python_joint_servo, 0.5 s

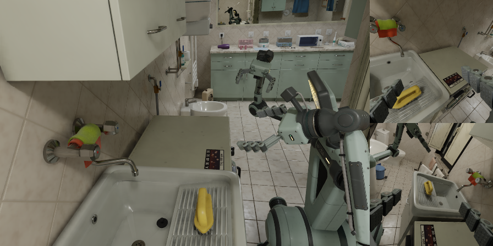R joints 80 50 -7 114 -61 88 -5, 389 -146 1208, 31 89 -33, 94 -25 21, 116. L joints 93 68 -22 115 -74 88 42, 438 238 1212, 72 -56 -40, -45 -82 34, 116. Torso joints 228. Camera 516 842 1532, 15 -88 -45, -99 -14 -5
right.servo_j([1.404, 0.875, -0.130, 1.986, -1.072, 1.531, -0.085])
right.gripper.move(0.116)
left.servo_j([1.625, 1.186, -0.381, 2.007, -1.294, 1.540, 0.732])
left.gripper.move(0.116)
torso.move(0.228)

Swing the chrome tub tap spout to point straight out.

right.servo_j([1.440, 0.778, -0.398, 2.017, -1.398, 1.403, 0.074])
right.gripper.move(0.058)
